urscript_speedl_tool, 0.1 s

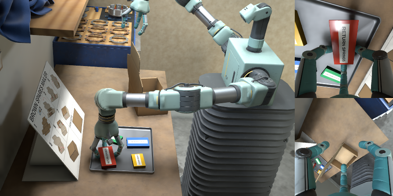R -19 627 1678, -25 96 -7, 93 26 24, 85, tips 0 -50 147, 44 25 147, -43 25 147. L -88 917 1092, 0 100 0, -72 0 -69, 57, tips 0 38 146, 33 -20 146, -29 -17 146. Base. Camera 1787, 4 52 85, 100 -8 0

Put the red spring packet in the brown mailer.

speedl(in_tool([0.000, 0.000, 0.000, 0.00, 0.00, 0.00]), a=5) # right
rq_move(103) # right
set_thumb([0.000, 0.000, 0.000]) # right
set_index([0.000, 0.000, 0.000]) # right
set_middle([0.000, 0.000, 0.000]) # right
speedl(in_tool([-0.006, -0.001, -0.062, 0.00, 0.00, 0.00]), a=5) # left
rq_move(179) # left
set_thumb([0.000, 0.000, 0.000]) # left
set_index([0.000, 0.000, 0.000]) # left
set_middle([0.000, 0.000, 0.000]) # left
set_base([0.000, 0.000, 0.00])
